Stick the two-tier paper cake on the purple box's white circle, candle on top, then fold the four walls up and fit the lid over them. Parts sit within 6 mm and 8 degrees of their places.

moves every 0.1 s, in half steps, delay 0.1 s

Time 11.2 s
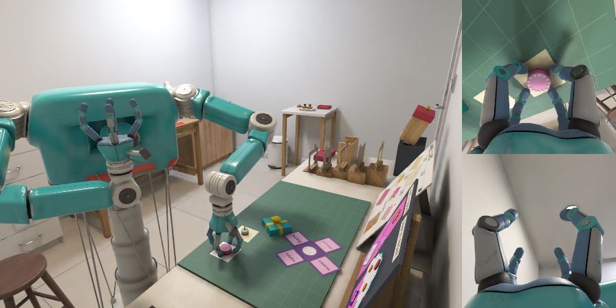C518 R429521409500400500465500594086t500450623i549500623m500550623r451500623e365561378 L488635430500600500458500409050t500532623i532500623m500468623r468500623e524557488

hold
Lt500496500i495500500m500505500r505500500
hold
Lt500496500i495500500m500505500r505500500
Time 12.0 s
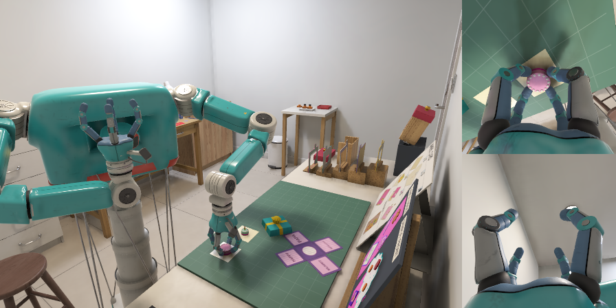C518 R429521409500400500465500594086t500450623i549500623m500549623r451500623e365561378 L488635430500600500458500409036t500525623i525500623m500475623r476500623e524557488

Lt500496500i500500499m500500499r501500500
Lt500499500i497500499m500503499r502500499
Lt500496498i491500497m500509497r508500497
Lt500495497i489500496m500511496r510500496
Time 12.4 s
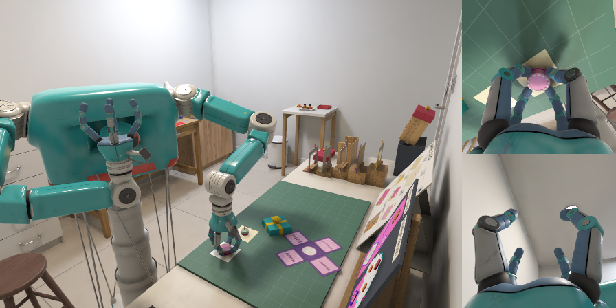C518 R429521409500400500465500594086t500450623i549500623m500550623r451500623e365561378 L488635430500600500458500409034t500523623i525500623m500475623r477500623e524557488

Lt500495498
L498488501
L498472501i491500497m500509497
L506450501
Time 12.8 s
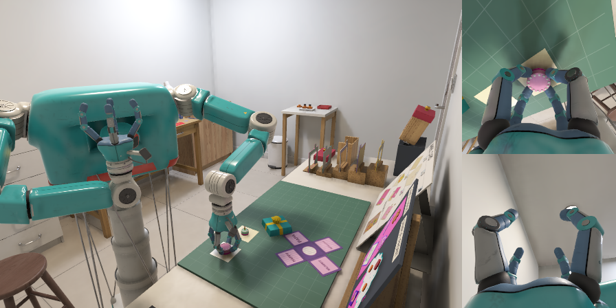C518 R429521409500400500465500594086t500450623i549500623m500549623r451500623e365561378 L488635430500600500458500409033t500523623i523500623m500477623r478500623e524556488

L516434502
L539434500
L570448500
L594466499
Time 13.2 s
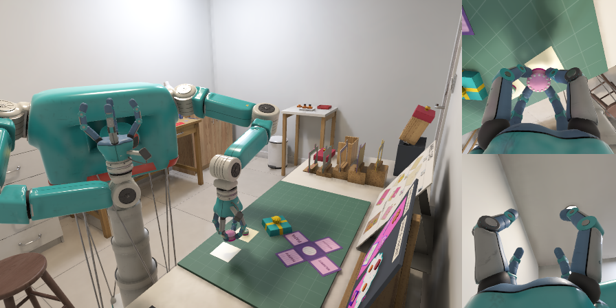C518 R429521409500400500465500594086t500450623i549500623m500549623r451500623e365561378 L495621430500600500458500409033t500523623i523500623m500477623r478500623e527549491

L604484500
L607494500
L608498502
L607498500
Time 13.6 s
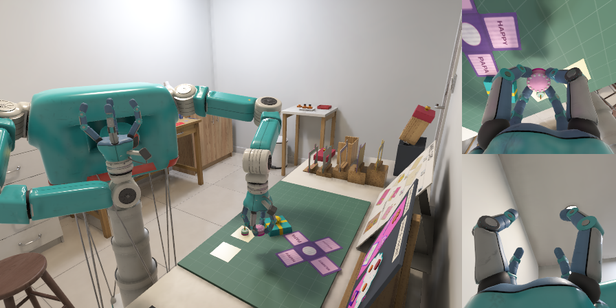C518 R429521409500400500465500594086t500450623i549500623m500550623r451500623e365561378 L514619429500600500458500409033t500523623i523500623m500477623r478500623e530544497

L607498500
L605502499
L603510498
L585524500
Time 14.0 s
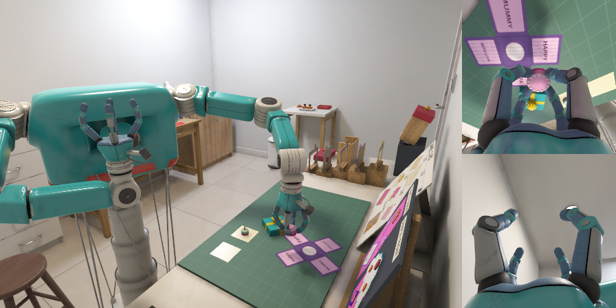C518 R429521409500400500465500594086t500450623i549500623m500550623r451500623e365561378 L538619429500600500458500409033t500523623i523500623m500477623r478500623e530544498

L556540501
L530544501
L513532501
L503518501
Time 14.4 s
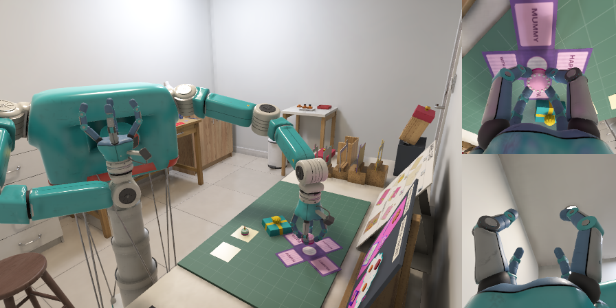C518 R429521409500400500465500594086t500450623i549500623m500550623r451500623e365561378 L552628428500600500458500409033t500523623i523500623m500477623r478500623e528550493

L498508501
L498502501500500500500
L498500501
hold
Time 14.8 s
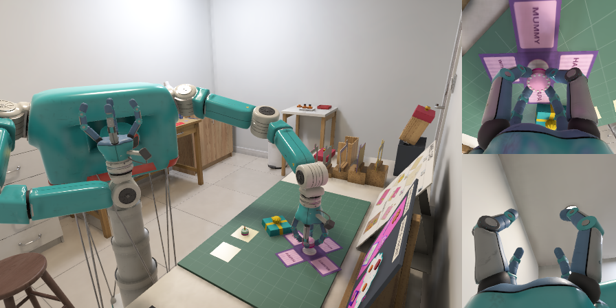C518 R429521409500400500465500594086t500450623i549500623m500549623r451500623e365561378 L552631428500600500458500409033t500523623i523500623m500477623r478500623e527552492

hold
hold
L500498500500498500500
L502502499500496500500
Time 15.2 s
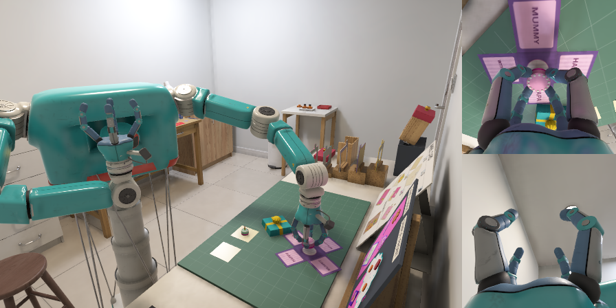C518 R429521409500400500465500594086t500450623i549500623m500549623r451500623e365561378 L552631428500600500458500409033t500523623i523500623m500477623r478500623e527552492

L502506499500496500500
L502506499500496500500
L500508500
L500508500
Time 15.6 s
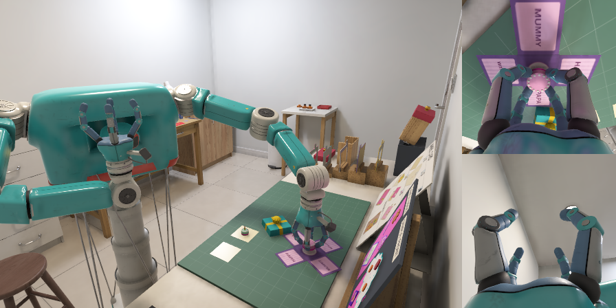C518 R429521409500400500465500594086t500450623i549500623m500550623r451500623e365561378 L552632428500600500461500408033t500523623i523500623m500477623r478500623e526553490

L500508500
L500508500
L498506501
L498504501
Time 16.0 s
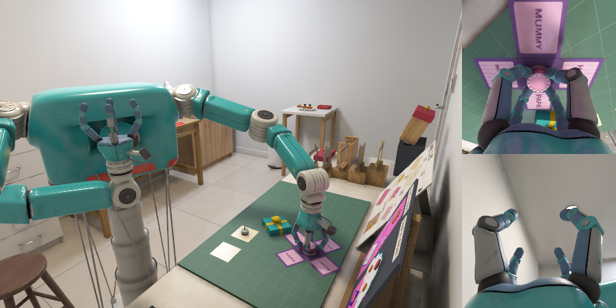C518 R429521409500400500465500594086t500450623i549500623m500549623r451500623e365561378 L553635427500600500461500408033t500523623i523500623m500477623r478500623e525554489

L498504501
L499504503
L499506503
L498498501
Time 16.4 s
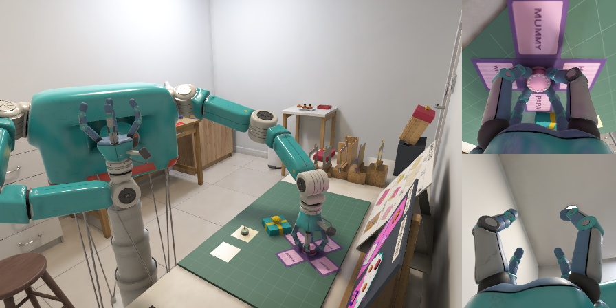C518 R429521409500400500465500594086t500450623i549500623m500550623r451500623e365561378 L553636427500600500461500408033t500523623i523500623m500477623r478500623e525555489

hold
hold
hold
L499498503
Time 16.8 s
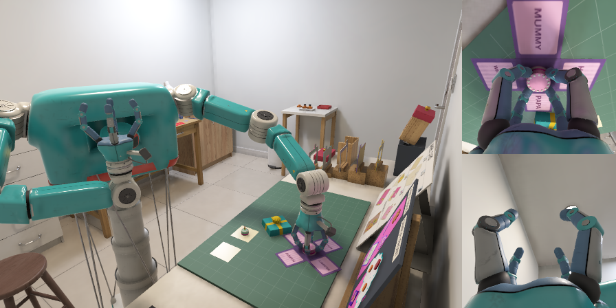C518 R429521409500400500465500594086t500450623i549500623m500549623r451500623e365561378 L552636427500600500461500408033t500523623i523500623m500477623r478500623e525555489

hold
Lt500497499i495499499m500505499r505499499
Lt500499500i499500500m500501500r501500500
Lt500501500i501500500m500499500r499500500
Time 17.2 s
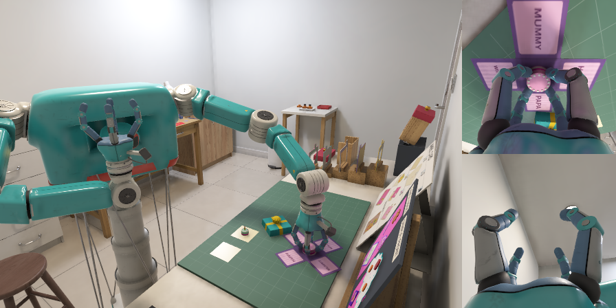C518 R429521409500400500465500594086t500450623i549500623m500550623r451500623e365561378 L552636427500600500461500408033t500523623i524500623m500476623r477500623e525555489

Lt500503500i502500500m500497500r498500500
Lt500504500i504500500m500496500r496500500
Lt500507500i506500500m500494500r493500500
Li506500500m500494500r493500500
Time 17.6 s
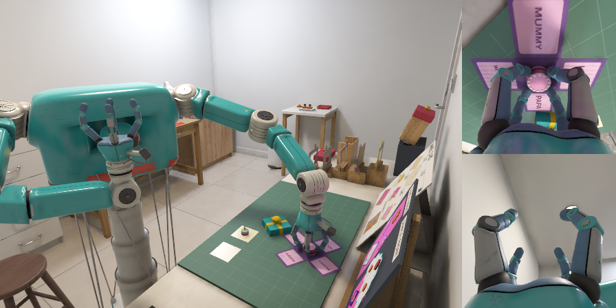C518 R429521409500400500465500594086t500450623i549500623m500549623r451500623e365561378 L553636427500600500461500408038t500526623i526500623m500474623r475500623e525555489

hold
hold
hold
hold
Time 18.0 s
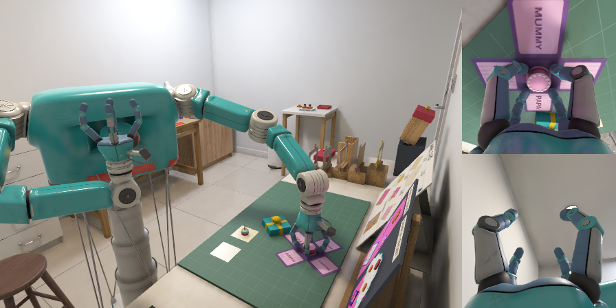C518 R429521409500400500465500594086t500450623i549500623m500550623r451500623e365561378 L553636427500600500461500408049t500531623i531500623m500468623r469500623e525555489

hold
L498490501
L498474501
L497456502
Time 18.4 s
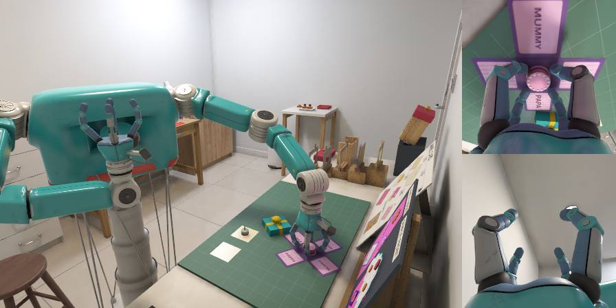C518 R429521409500400500465500594086t500450623i549500623m500550623r451500623e365561378 L552635427500600500461500408050t500531623i532500623m500468623r468500623e525555489

L490440507
L474434515
L447446529
L423464540
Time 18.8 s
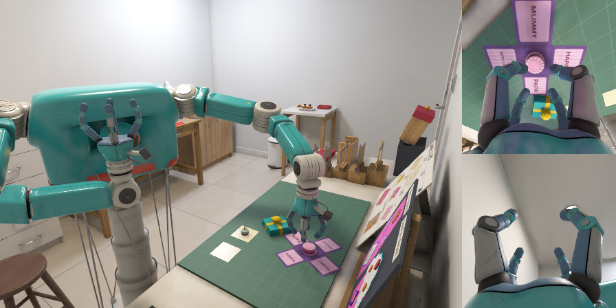C518 R429521409500400500465500594086t500450623i549500623m500550623r451500623e365561378 L548623430500600500461500408050t500531623i532500623m500468623r468500623e529548495

L411484546
L407496549
L404500548
L404498548
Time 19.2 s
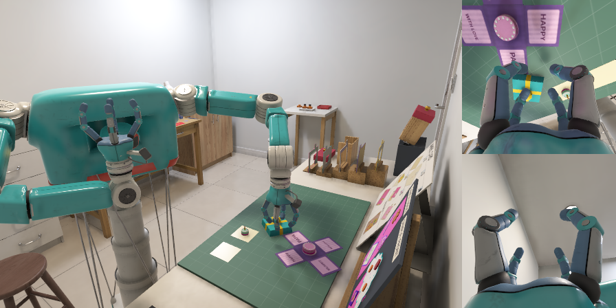C518 R429521409500400500465500594086t500450623i549500623m500550623r451500623e365561378 L532620438500600500461500408050t500531623i532500623m500468623r468500623e533543507

L407498549500500500500
L415500546
L427508538
L446512527
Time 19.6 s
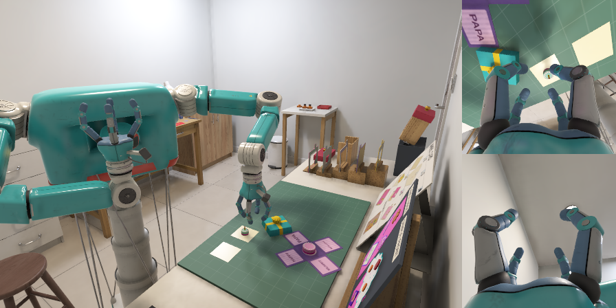C518 R429521409500400500465500594086t500450623i549500623m500550623r451500623e365561378 L510620450501600500461500408050t500531623i532500623m500468623r468500623e533542514

L467514515
L484514508
L495510503
hold
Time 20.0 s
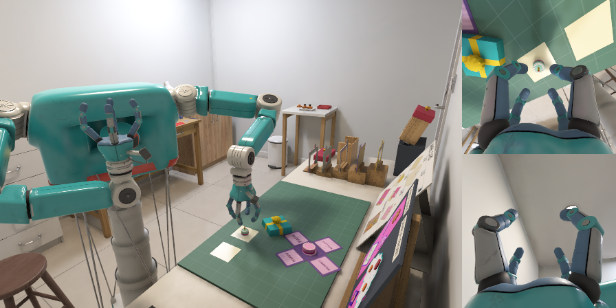C518 R429521409500400500465500594086t500450623i549500623m500549623r451500623e365561378 L504623453500600500461500408050t500531623i532500623m500468623r468500623e533544514

hold
L498498501
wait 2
L500512500t500495500i494500500m500506500r506500500
L502526499
L502536499t500495500
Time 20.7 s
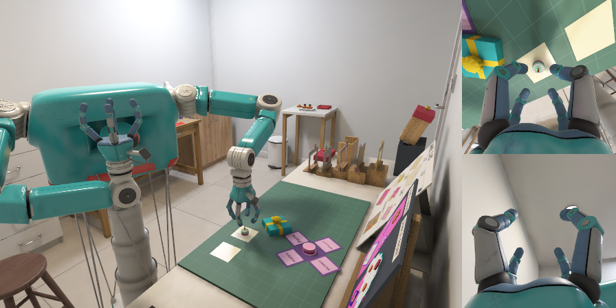C518 R429521409500400500465500594086t500450623i549500623m500549623r451500623e365561378 L504624453500600500461500408050t500531623i532500623m500468623r469500623e533545514

L502538499t500497499i494500498m500505498r506500498
L501532502t500499500i499500500m500501500r501500500
L499522503498502501500
L498510501
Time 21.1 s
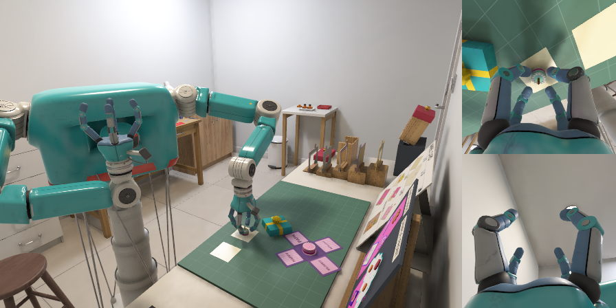C518 R429521409500400500465500594086t500450623i549500623m500550623r451500623e365561378 L505633452500600500461500408037t500526623i525500623m500475623r475500623e532550513

L498504501500500500500
hold
hold
hold
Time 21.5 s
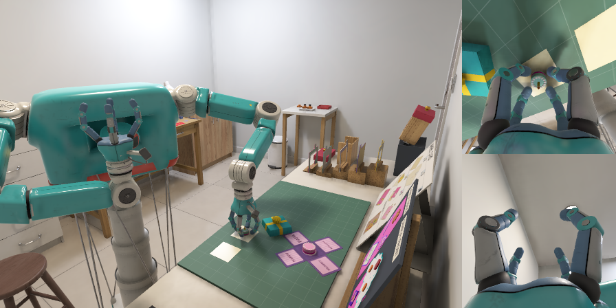C518 R429521409500400500465500594086t500450623i549500623m500550623r451500623e365561378 L505635452500600500461500408038t500526623i526500623m500474623r475500623e532551513

Lt500495500i494500500m500506500r505500500
L500498500
Lt500495500r506500500
Lt500495500i494500500m500506500r506500500
Lt500495500i494500500m500506500r506500500
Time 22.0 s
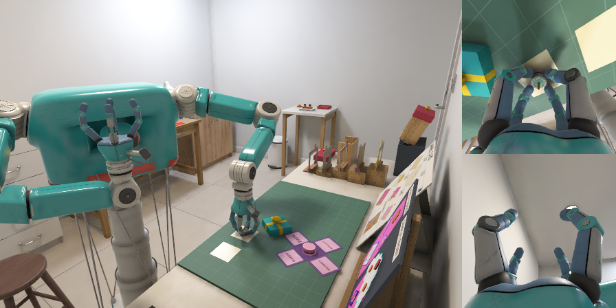C518 R429521409500400500465500594086t500450623i549500623m500550623r451500623e365561378 L505636452500600500461500408029t500521623i521500624m500479623r479500623e532551513

Lt500495500i494500500m500506500r506500500
Lt500499500i498500499m500502499r502500499
Lt500497498i493500496m500507496r507500496
Lt500494497i490500495m500510495r510500495
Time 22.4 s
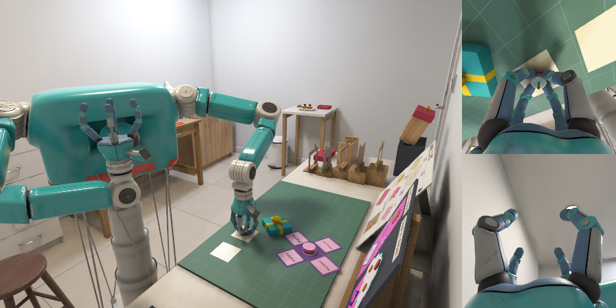C518 R429521409500400500465500594086t500450623i549500623m500550623r451500623e365561378 L505635452500600500461500408022t500518624i518500624m500482624r482500624e532551513

hold
L498488501r509500496
L498472501
L504452499e507468503
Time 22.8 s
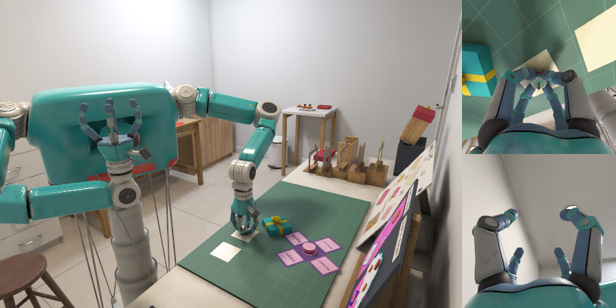C518 R429521409500400500465500594086t500450623i549500623m500550623r451500623e365561378 L505635452500600500461500408021t500517623i517500623m500483623r483500623e532551513

L515436494
L536436482
L564450469
L583470458
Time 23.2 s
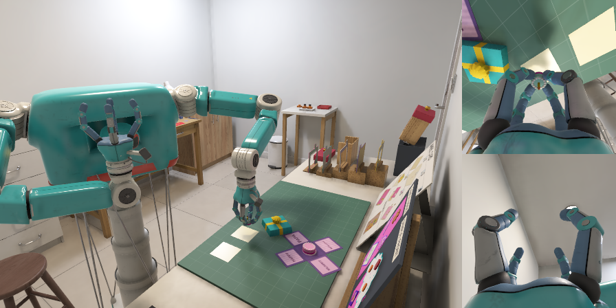C518 R429521409500400500465500594086t500450623i549500623m500550623r451500623e365561378 L507625451500600500460500408021t500517623i517500623m500483623r483500623e533543514

L591486455
L592494454
L592496454
L592498454
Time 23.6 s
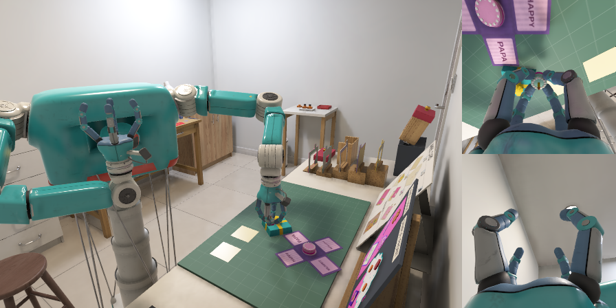C518 R429521409500400500465500594086t500450623i549500623m500549623r451500623e365561378 L528620440499600500461500408021t500517623i517500623m500483623r483500623e533542509

L592500454
L584508460
L565522471
L541528482
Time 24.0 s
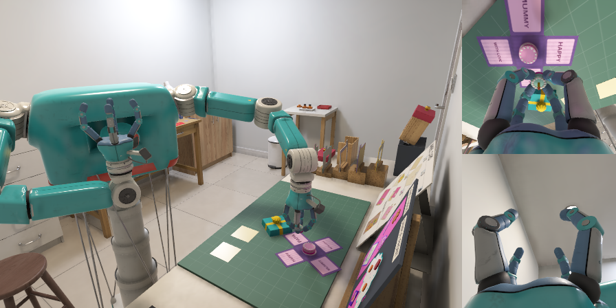C518 R429521409500400500465500594086t500450623i549500623m500549623r451500623e365561378 L547621430499600500460499408021t500517623i517500623m500483623r483500623e530546498

L519524492
L506518498
L501510502
hold
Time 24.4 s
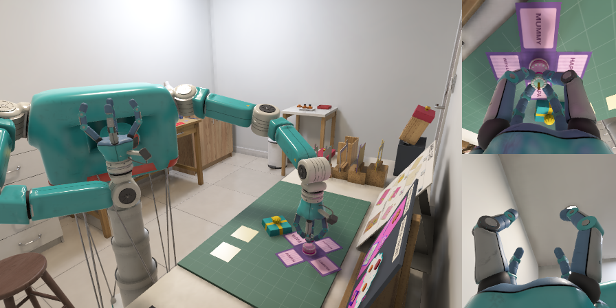C518 R429521409500400500465500594086t500450623i549500623m500550623r451500623e365561378 L553627427500600500460499408021t500517623i517500623m500483623r483500623e528550492

hold
hold
L499498503
hold
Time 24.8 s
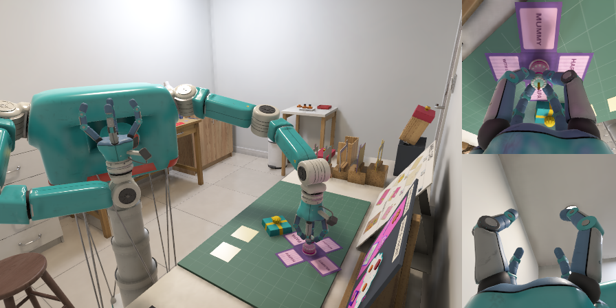C518 R429521409500400500465500594086t500450623i549500623m500550623r451500623e365561378 L553627427500600500460500408021t500517623i517500623m500483623r483500623e527550492

hold
hold
L498498501502498499500
L498504501
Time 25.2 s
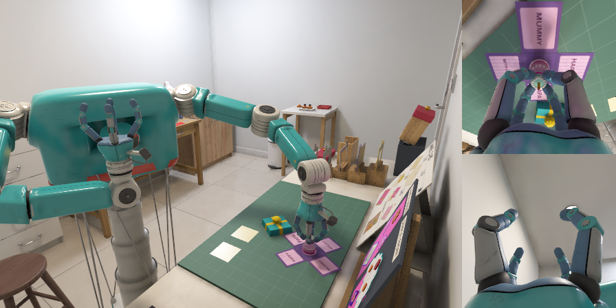C518 R429521409500400500465500594086t500450623i549500623m500550623r451500623e365561378 L553628427500600500460500408021t500517623i517500623m500483623r483500623e527550492

L498508501
L498508501
L498508501
L498508501
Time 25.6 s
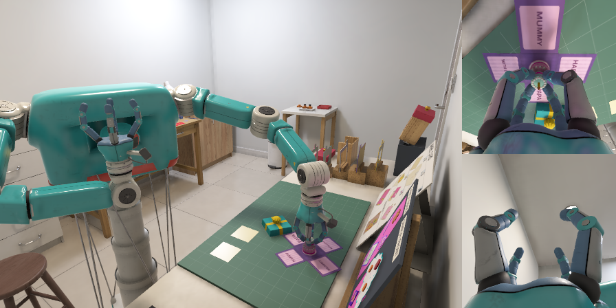C518 R429521409500400500465500594086t500450623i549500623m500550623r451500623e365561378 L553630427500600500461501408021t500517623i517500623m500483623r483500623e527551491

L498508501
L500506500
L500504500
L498502501
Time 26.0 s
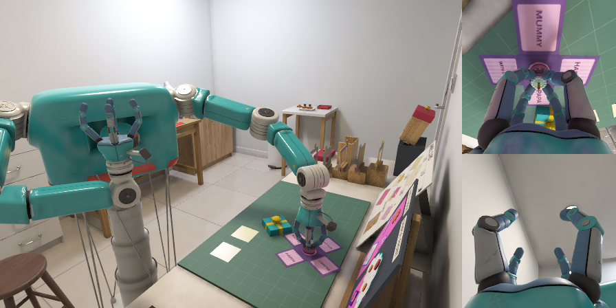C518 R429521409500400500465500594086t500450623i549500623m500550623r451500623e365561378 L553632427500600500461500408021t500517623i517500623m500483623r483500623e526553490

L498504501
L498506501
L498496501
hold
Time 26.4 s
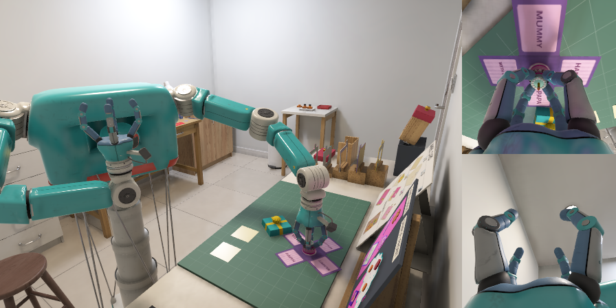C518 R429521409500400500465500594086t500450623i549500623m500550623r451500623e365561378 L553632427501600500461500408021t500517623i517500623m500483623r483500623e526553490

hold
hold
hold
hold
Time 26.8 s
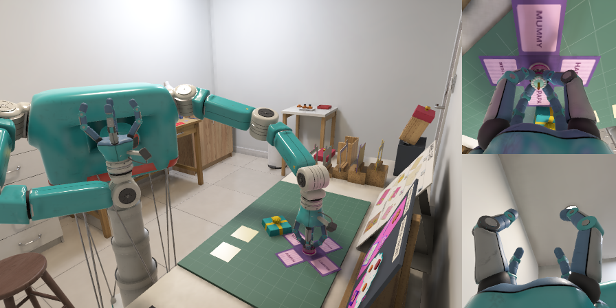C518 R429521409500400500465500594086t500450623i549500623m500550623r451500623e365561378 L553632427500600500461500408021t500517623i517500623m500483623r483500623e526553490

L500496500
L502494499
L501492494
L502488492
